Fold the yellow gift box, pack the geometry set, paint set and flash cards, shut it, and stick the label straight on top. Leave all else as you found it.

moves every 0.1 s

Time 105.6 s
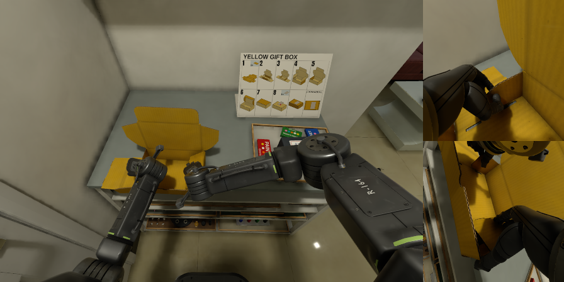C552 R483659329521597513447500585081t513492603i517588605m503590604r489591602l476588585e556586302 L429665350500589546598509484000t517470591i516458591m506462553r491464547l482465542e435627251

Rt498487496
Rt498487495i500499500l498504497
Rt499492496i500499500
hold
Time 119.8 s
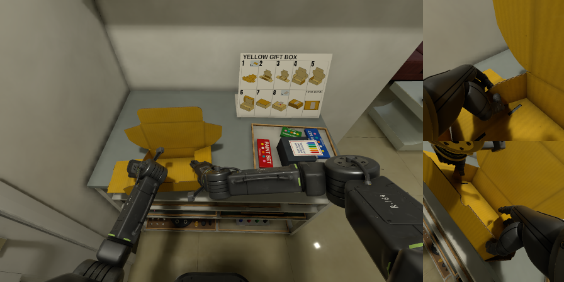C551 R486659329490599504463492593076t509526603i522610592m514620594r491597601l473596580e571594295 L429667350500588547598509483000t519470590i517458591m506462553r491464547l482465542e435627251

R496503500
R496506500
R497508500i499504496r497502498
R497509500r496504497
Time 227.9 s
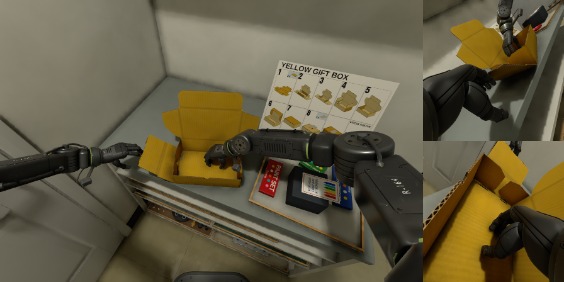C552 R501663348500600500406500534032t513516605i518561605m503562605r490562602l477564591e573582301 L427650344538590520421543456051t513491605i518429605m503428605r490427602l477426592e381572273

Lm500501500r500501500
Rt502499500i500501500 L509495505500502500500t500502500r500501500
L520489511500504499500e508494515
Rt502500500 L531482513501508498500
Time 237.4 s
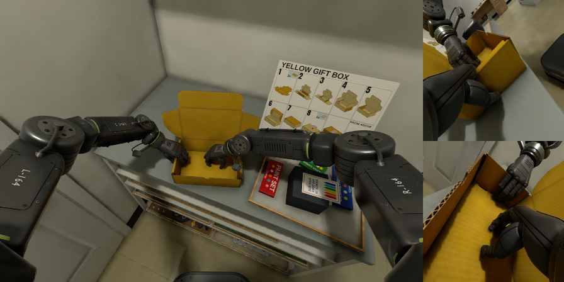C552 R501663348500600500406500534031t513516605i518559605m504561605r490562602l477564591e573581300 L463662350507600498402507521009t514458602i518436605m504437604r490438601l477432592e420575304

Ri499505500 L502496499t506460472i499520495m500508498r500504500l500502500
Lt506460470i499518495m500506499l500502500
Rt502500500i499506500 Li499515496r500499501l500503500
Rt501500501 Lt507460468m500503499r500496501
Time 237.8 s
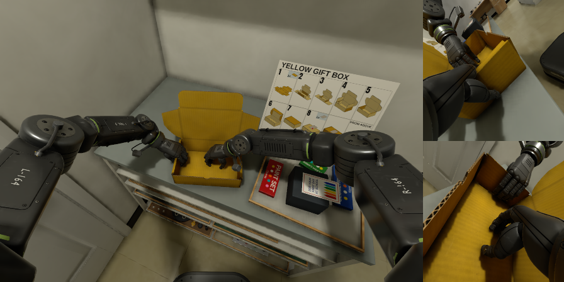C552 R501663348500600500406500534032t513516604i518561605m504561605r490562602l477564591e573581300 L463662350506600498402506521005t514457603i517439605m503440604r490440601l477435592e420574304

hold
hold
Ri500503501 L503500499499500497500r500503499
L503503499498500497500
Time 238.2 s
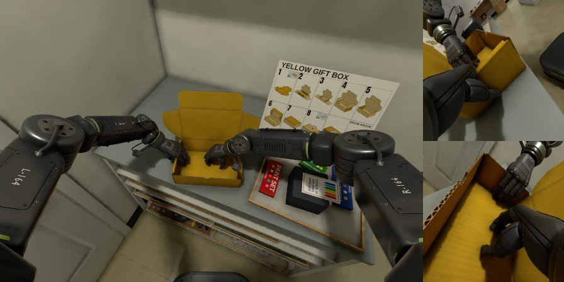C552 R501663348501600500406501534033t513517605i517563605m504561605r490562602l477564591e573581301 L463662350505600498402506521004t514456603i517440605m503440604r490438602l477436592e420574304

Ri500502501 L503506499497500497500
Ri500501501 L503508499496500497500t506461467r500499500
Ri501501500 L503511500496500497500
Rt501500499i501500500 L503513500495500498500t506462470i500516495m500505499r500498501
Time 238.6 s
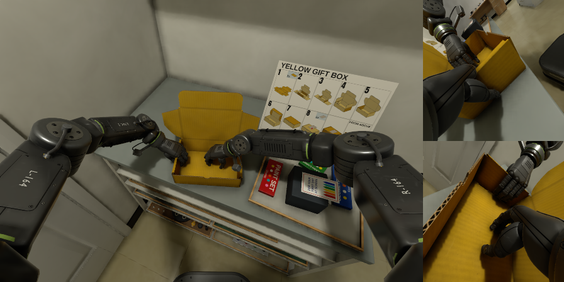C551 R501663349500600501406500534032t512517605i517564606m504561605r490562602l477564591e572582302 L463663352506600496403506522003t514456603i517440605m503441603r490439601l477436592e422576305

L502513500r500500501
Ri501499500 L502513499
hold
Ri502498500 Lr500498500
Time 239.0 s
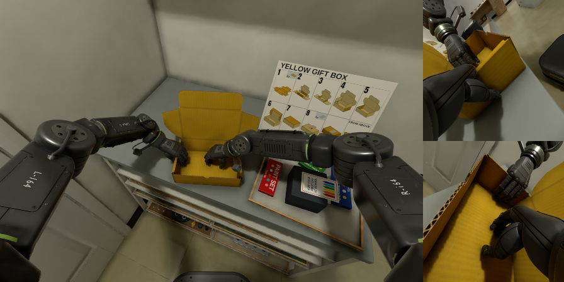C551 R501663349499600501406499534033t512517604i517564605m504561605r490562602l477564591e572583302 L462663352506600496403507522003t514457603i517441604m503441603r490439602l477436592e424578306

L502513499496499498500
Rt502500501i502497500
Lr500502499
Ri501497500 Lr500504499
R500502503500500500500i501497500 L500502503500500500500
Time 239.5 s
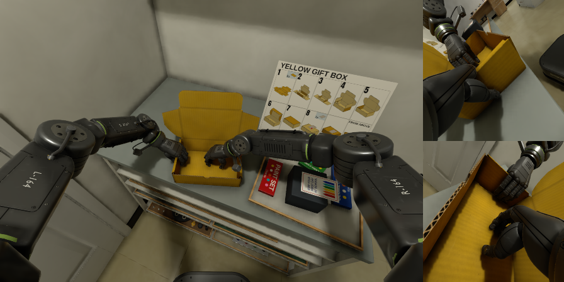C551 R501663349500600501406499534032t512517604i518563605m504561605r490562602l477564591e572582302 L463663352506600496403507522003t515457603i517441604m503442603r490439602l477436592e424578306

Ri500497500 Lr500499500
Lr500496501
Rt502500500
Ri499501500 Lm500505498r500501500
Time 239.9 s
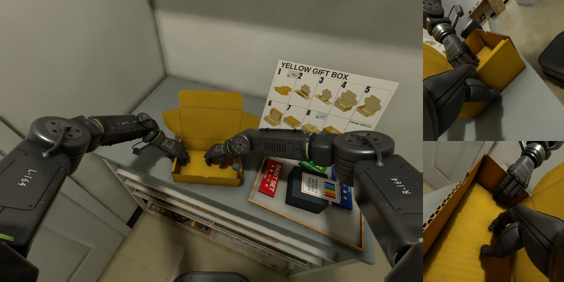C552 R501662349500600501406500534031t514517605i519560605m504561605r490562602l477564591e572582301 L462662352505600498403505522003t515456603i517440604m503441604r490437602l477436592e422576305

Rt501500500 L501503498i500517495r500505499
R500500499 L500500499500500500500
Lr500498500
Rt500501500i500501500
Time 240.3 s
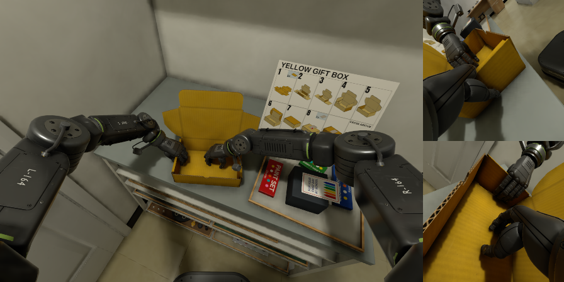C552 R501662348500600501406499534032t514517605i518561605m504561605r490562602l477564591e573581300 L462662352503600498403504523003t515455603i517439605m503440604r490440602l477436592e422575304

R500500499 L500500499
Lt505464471m500507498r500501500
R500499499 L500499499500500500500r500505499
Rt499501500
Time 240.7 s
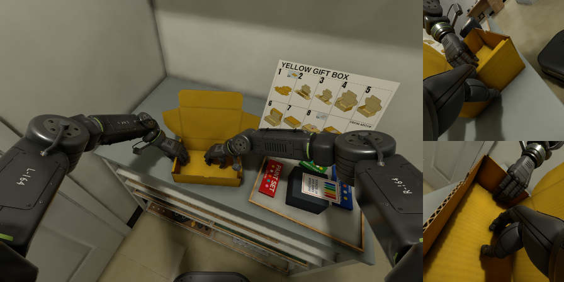C552 R501662348500600501406499534032t513517605i518561605m504561605r490562602l477564591e573581300 L462662351503600498403503523003t515455603i517439605m503440604r490439602l477436592e422574304

Lr500499500
Li500519495r500496501
Rt500499500i500502500m500502500r500502500l500502500 Lt504470479i500516496m501506498r500497501
Rt500492500i500508500m500508500r500507500l500508500 Lt501488494i500506499m500502499r500501500
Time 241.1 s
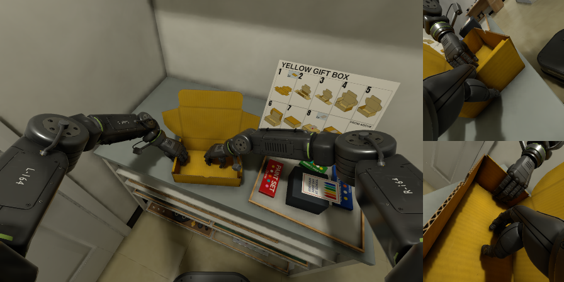C552 R501662348500600501406499534033t513517605i518563605m504562605r490563602l477565591e573581300 L462662351502600499403503523003t515455603i518438605m503439604r490437602l477436592e422574304

Rt500484500i500513500m500513501r500513500l500512500 Lt500501500i499500500m500499500l500499500
Rt500477499i500516500m500517501r500516500l500514498 Lt500501500i500499500r500501499l500498500
Rt500478498i500516500m500516500r500516500l500512496 Lt500501499i500498500m500498500r500499500l500497500
Rt500489499l500508496 Lt500501499i500497500m500497500r500497500l500497500
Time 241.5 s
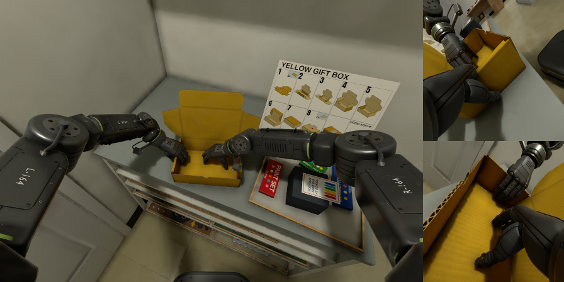C552 R501662348499600501406499534077t513493604i518582606m504581606r490582603l477581589e573581300 L462662351503600498403503523009t515458603i517436605m503438604r490439602l477434592e422574304

Rt500498500 Lt500505499i500495500m500495500r500495500l500495500
Lt499521499i500488500m500489501r500489500l500489499
Rl500501500 Lt499526500i500486500m500491501r500492500l500492499
Lt498521502i500488500m500495501r500496500l501497500
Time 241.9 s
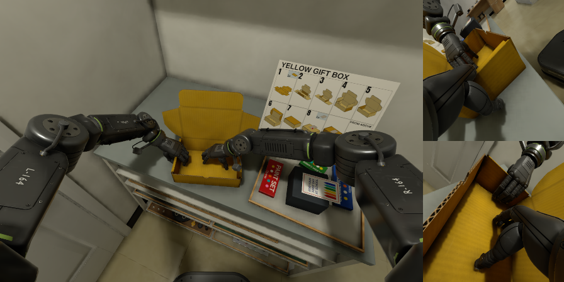C552 R501662348499600501406499534079t513493604i518585606m504584605r490585602l476585587e573581300 L462662351503600498403503523040t514478603i517423605m503428605r490429602l477424591e422574304

Li501493499m500501500r500501500l501500500
Lm500503500r500503500
Li500501500m500504500r500504500l500499500
Li500504501m500504500r500504500l499498499
